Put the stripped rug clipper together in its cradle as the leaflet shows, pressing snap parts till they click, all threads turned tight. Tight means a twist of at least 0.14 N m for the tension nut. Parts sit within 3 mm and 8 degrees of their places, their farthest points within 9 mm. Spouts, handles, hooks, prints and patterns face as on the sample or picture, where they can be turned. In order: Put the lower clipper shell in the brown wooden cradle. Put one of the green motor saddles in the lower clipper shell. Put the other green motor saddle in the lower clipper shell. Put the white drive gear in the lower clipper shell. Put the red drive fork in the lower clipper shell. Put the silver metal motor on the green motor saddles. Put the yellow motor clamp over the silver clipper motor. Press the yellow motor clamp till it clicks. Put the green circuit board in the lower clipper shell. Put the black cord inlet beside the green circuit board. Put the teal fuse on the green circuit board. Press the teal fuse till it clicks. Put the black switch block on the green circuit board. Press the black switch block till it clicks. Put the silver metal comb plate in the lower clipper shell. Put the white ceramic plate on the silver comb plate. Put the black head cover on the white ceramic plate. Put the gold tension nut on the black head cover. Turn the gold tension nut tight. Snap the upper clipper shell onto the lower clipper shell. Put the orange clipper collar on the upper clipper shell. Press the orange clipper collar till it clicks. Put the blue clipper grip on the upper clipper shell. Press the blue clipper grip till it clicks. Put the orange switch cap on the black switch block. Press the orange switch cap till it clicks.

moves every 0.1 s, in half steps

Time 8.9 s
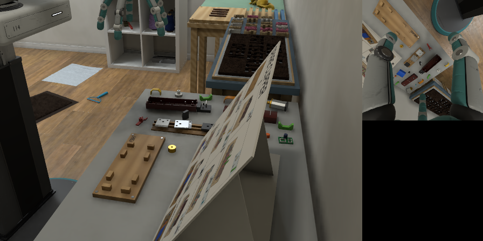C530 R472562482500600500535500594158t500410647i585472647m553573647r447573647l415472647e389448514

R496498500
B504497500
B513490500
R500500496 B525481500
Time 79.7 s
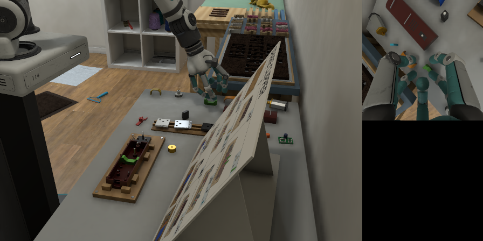C530 R530630524542591492423540549037t500464647i535489647m513518647r512483593l479493646e441494511

R494498500533572509500
R494496500531572510500
R494496502529572510500
R496496502527572508500
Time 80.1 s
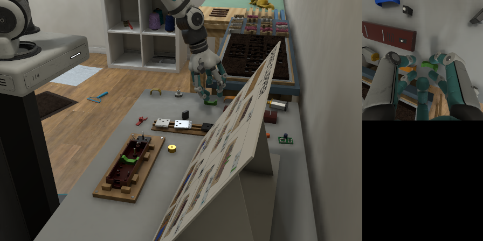C530 R529629524531595493459520589037t500464647i535489647m513518647r512483593l479493646e443495510

R496496500525572510500
R496496500523572510500
R496496500521574510500
R494498500519574511500
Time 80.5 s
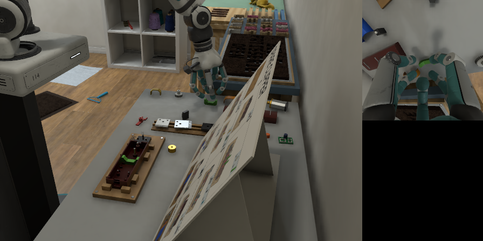C530 R528629524521598495512502599037t500464647i535489647m513518647r512483593l479493646e444496509

R496496500517574511500
R496496500515574511500
R494496500513576513500
R494496500511576513500
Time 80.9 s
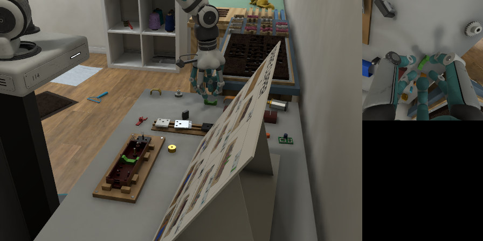C530 R527629525509600498564496577037t500464647i535489647m513518647r512483593l479493646e447498509

R496496500509576513500
R496496500507570513500
R496498500505560510500
R498498500504538506500
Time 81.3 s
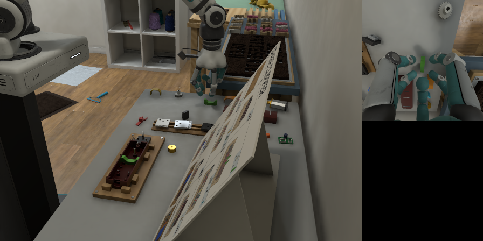C530 R527629525500600500592500538037t500464647i535489647m513518647r512483593l479493646e449501508

hold
R496498498500502500500
hold
R498496500t500491500i507497500m499498500r500500508l502500500
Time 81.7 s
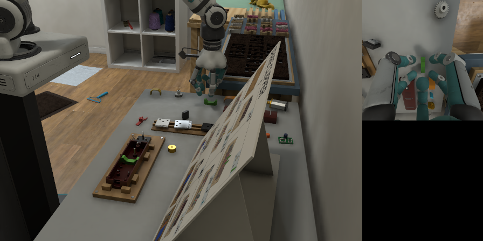C530 R527629525500600500594500535037t500463647i535489647m513518647r512483593l479493646e449501508

Rt500469501i519494502r498503513
Rt500470502i521493502r495506517
Rt500466497i521493501r495507517
Rt500466492i521493499r494508516
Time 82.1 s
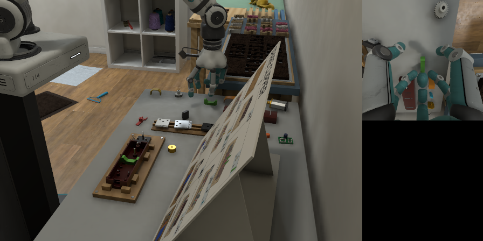C530 R527629525500600500593500536056t500425647i558481649m512516647r508489613l481493646e449501508

Rt500468490i521493497r493510516
Rt500477492i521493496r492511515
Rt500485493i521493494r492512514
Rt500488494i520493492r491513513
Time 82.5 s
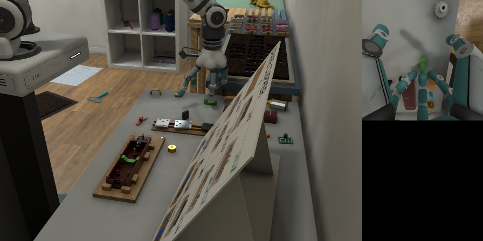C530 R527629525500600500593500536069t500395636i584473644m512516647r499501631l481493646e449501508

Rt500490495i520494491r490514512
Rt500492496i517494491r489514511
Rt500492495i513496492r489515510
Rt500491494i510497493r488516508
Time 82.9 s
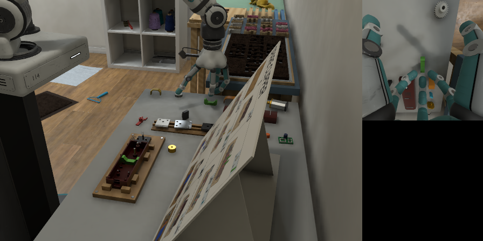C530 R527629525500600500593500536091t500383630i604466634m512516647r486519644l481493646e449501508

Rt500491493i508498495r488517507
R498492498t500495495r488517505
R498484498t500499499i505498497r487518504
R498490500r487518502
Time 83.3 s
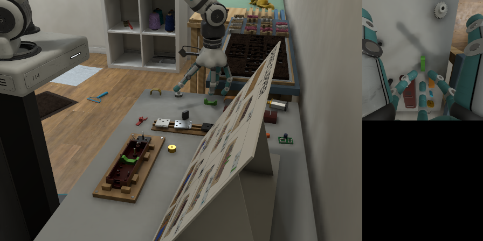C530 R527627525500600500593500536112t500377624i611464630m512516647r471539651l481493646e449500508

R498506500t500500499r487518500
R498510500t500501500r487518498
Rt500500499r487518497
Rt500497497r487518495
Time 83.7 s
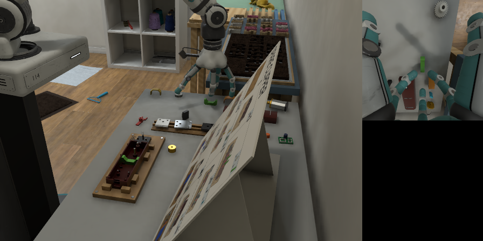C530 R527629525500600500593500536127t500381628i612464629m512516647r456561650l481493646e449501508

R496498498r487518494
Rr487518492
Rr488517490
R498498500r488516488
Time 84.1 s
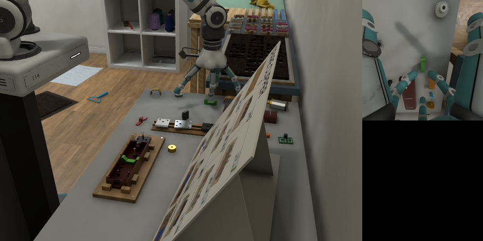C530 R527629525500600500593500536146t500378626i612464629m512516647r441582640l481493646e449501508

Rr489515488
Rr492511491
hold
hold
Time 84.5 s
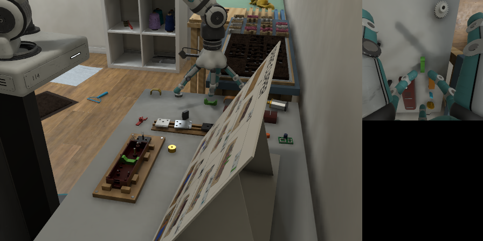C530 R527629525500600500593500536157t500378626i612464629m512516647r431595630l481493646e449501508

R498514500r499501498
R498530500r499501498
R498534500500502500500
R498530498r501500500
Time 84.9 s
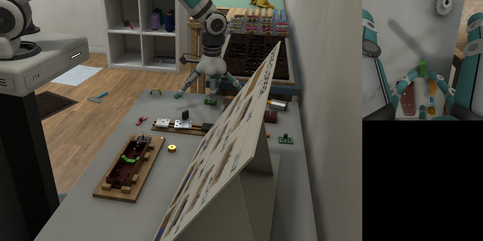C530 R527635525500600500594500535157t500378625i612464629m512516647r431595629l481493646e452504509

R496526498r500500501
R496518498
R498508500
R498502500r499501498
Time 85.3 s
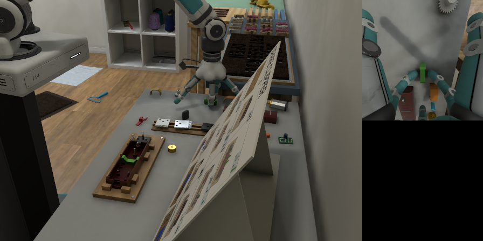C530 R527639525500600500594500535158t500378625i612464629m512516647r430596629l481493646e453506509

hold
Rr499501498
Rm498498500l502501500
Rr501499501
Rl502501500
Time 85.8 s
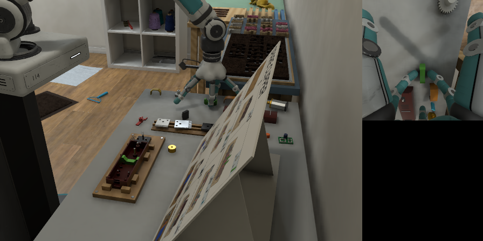C530 R527639525500600500594500535157t500378625i612464629m511515647r430596628l482494647e453506509

Rm499498500r501499501l502501500
Rm499498500l502501500
Rm499498500l502501500
Rm499498500l502501500
Rm499498500l502501500
Rm499498500l502501500
Rm498498500l502501500
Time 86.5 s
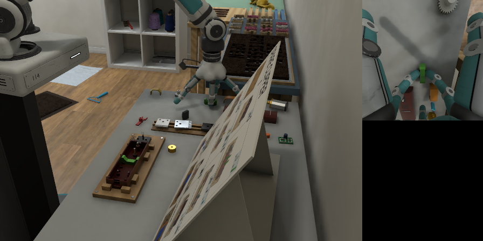C530 R527639525500600500594500535153t500378625i612464629m509511647r431595629l486496647e453506509

Rl502500500
Rm498498500l502500500
Rm498498499l503500500
Rm497497498
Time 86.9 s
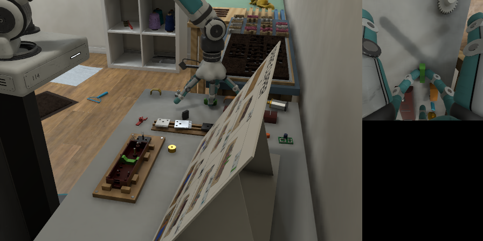C530 R527638525500600500594500535152t500378625i612464629m508510647r431595629l487495647e453506509

Rm497497498l503501499
Rl504502498
R498500498m497498498
Rl504503497
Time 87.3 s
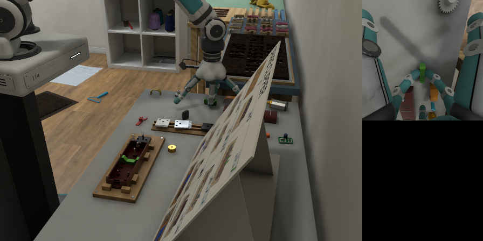C530 R527639525500600500594500535152t500378625i612464629m508510647r431595629l488495647e453506509

Rm497499498
R498500500l503502498
hold
R493492491
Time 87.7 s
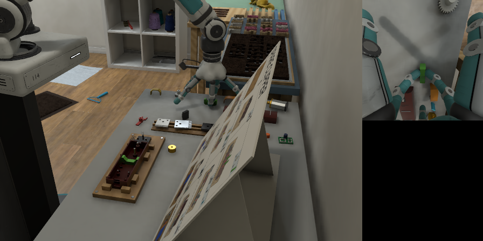C530 R527639525500600500594500535153t500378625i612464629m508511647r431595629l488496647e453507509

R482480477
R465468453
R447462426500498500500
R437460407l503502498
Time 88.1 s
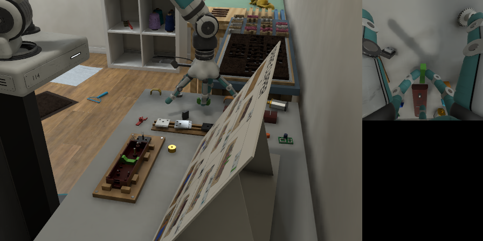C530 R518632513500600500593500536153t500378625i612464629m507511647r431595629l488496647e448499504

R433460401
R431462401
R429464402500498500500
R429466400
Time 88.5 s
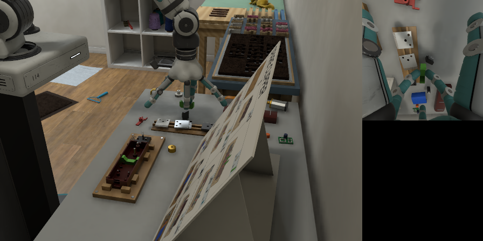C530 R504625491501600501593499537153t500378625i612464629m507511647r431595629l488496647e436487494

R431470399
R433478397498498502500
R436486393
R436496391
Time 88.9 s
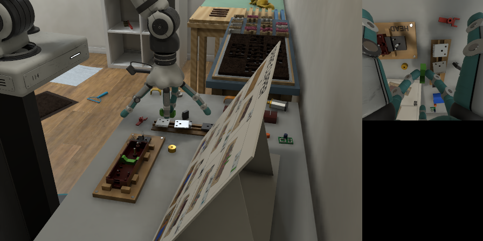C530 R490621469500600500593500537153t500378625i612464629m507511647r431595629l488496647e426481485

R438504391
R440508389500498500500
R440512389
R440512391
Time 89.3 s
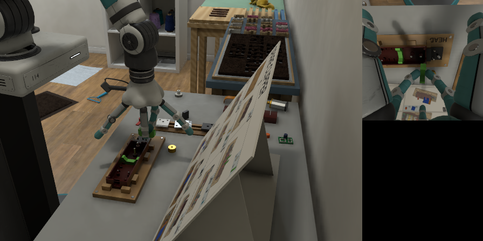C530 R477623445500600501592499538153t500378625i612464629m507511647r431595629l488496647e421480475

R442512393498498502500
R449512408
R463512431
R479510458
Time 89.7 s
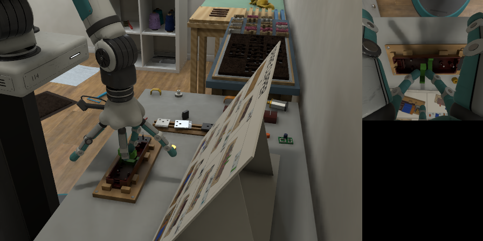C530 R468626428500600501592500539153t500378625i612464629m507511647r431595629l488496647e419482466

R491504483
hold
R498498500498500500500
hold
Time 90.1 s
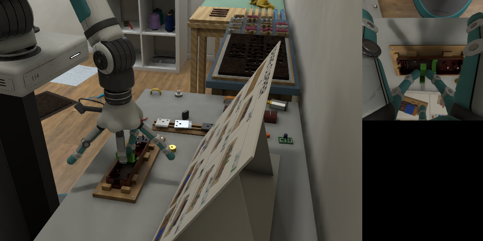C530 R467626427500600500592500539153t500378625i612464629m507511647r431595629l488496647e419482465

hold
R498502500500494500500
R496504500500488500500
R496506500500490500500
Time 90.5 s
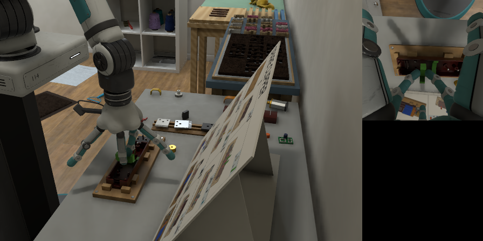C530 R467627426500600500590500544153t500378625i612464629m507511647r431595629l488496647e419483465

R498506500
R498508500
R498508500
R498514500
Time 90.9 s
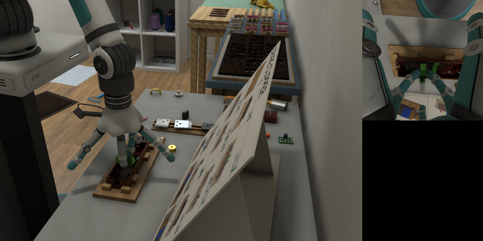C530 R467629426500600500589500545153t500378625i612464629m507511647r431595629l488496647e420484464

R498520500
R498524500
R498522500
R498514500
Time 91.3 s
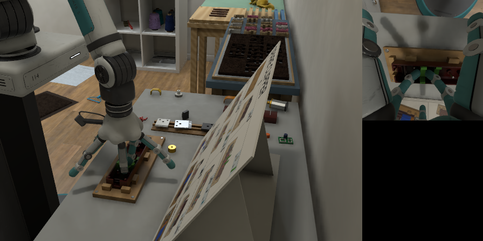C530 R467634426499600500589500545153t500378625i612464629m508511647r431595629l488496646e423486462

R498506500
hold
hold
hold
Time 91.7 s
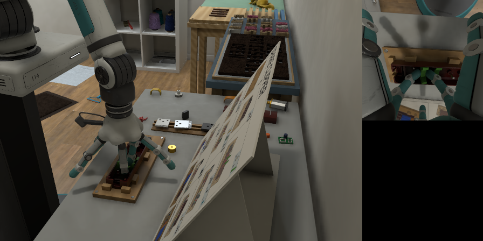C530 R467634426500600500589500545154t500378625i612464629m509512647r431595629l489496645e424486461

R498486500
R498472500
R498464502
R498466502
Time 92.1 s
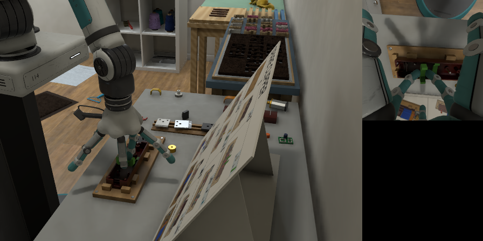C530 R467629426500600500589500545154t500378625i612464629m508512647r431595629l488496646e421484463

R498478500
hold
hold
hold
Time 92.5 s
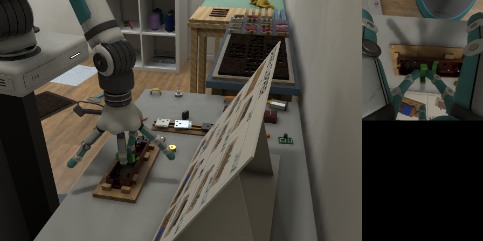C530 R467627426499600500589500545154t500377625i612464629m508512647r431595629l488496646e419483465

R498500498510498497500
R496500498518496495500
R496500496520496497500
R498498496518498497500
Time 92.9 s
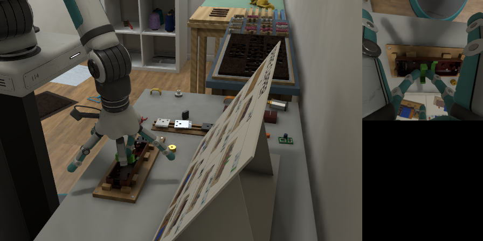C530 R467627426501599512588493546154t500377625i612464629m508512647r431595629l488496646e420484461

hold
R498498500504500498500
hold
hold
R498500502
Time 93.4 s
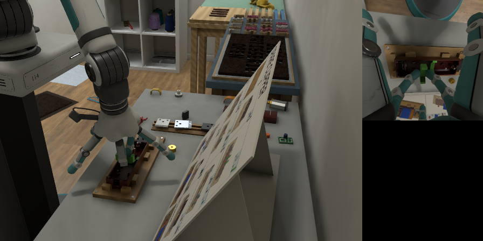C530 R467627426502599515588491546154t500377625i612464629m508512647r431595629l488496646e419485459

R498502502
R498504502
R498504502
R498502500
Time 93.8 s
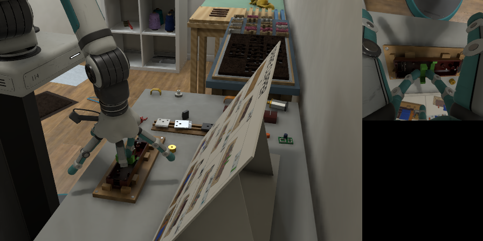C530 R467628426502599515588491546154t500377625i612464629m508512647r431595629l488496646e420485459

R498504500
R498512500
R498520502
R498524500
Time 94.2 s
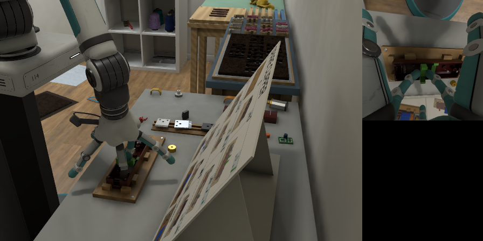C530 R467631426502599515588491546154t500377625i612464629m508512647r431595629l488496646e421487458

R498522500
R498514500
hold
R498500500
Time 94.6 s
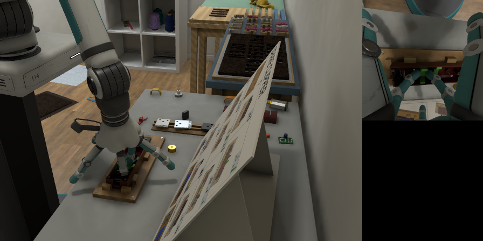C530 R467634426502599515588491546154t500377625i612464629m507512647r431595629l488496646e423489456

hold
hold
Rt500498498
Rm497498498
R498500502
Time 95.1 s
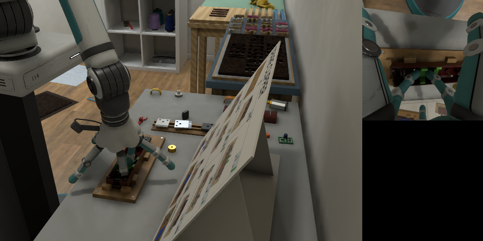C530 R467634426502599515588491546155t500376623i612464629m507512647r431595629l488496646e423489456

R500500502t500498498
Rl502501499
Rt500498498
hold
hold
